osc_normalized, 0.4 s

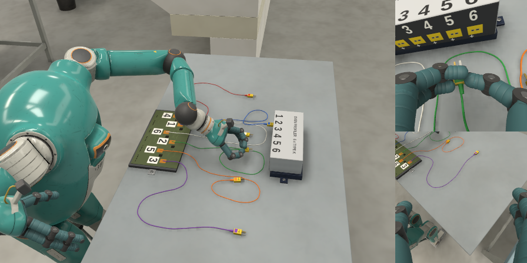R 187 -404 268, 63 43 -64, 54 -84 -3, 126, tips 0 -75 146, 12 74 147, -12 74 147. L 611 39 50, 78 -4 -62, -25 -93 -25, 3, tips 0 12 131, 12 -1 127, -12 -15 132. Base. Camera 508 -937 923, -4 78 -63, 100 1 -5

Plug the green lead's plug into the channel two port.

[0.000, 0.000, 0.000, 0.000, 0.000, 0.000, -1.00, 0.000, 0.000, 0.000, 0.000, 0.000, 0.000, 0.000, 0.000, 0.000, 0.299, 0.419, -0.003, 0.003, -0.001, -0.161, 1.00, 0.000, 0.000, 0.000, 0.000, 0.000, 0.000, 0.000, 0.000, 0.000, 0.000, 0.000, 0.000]
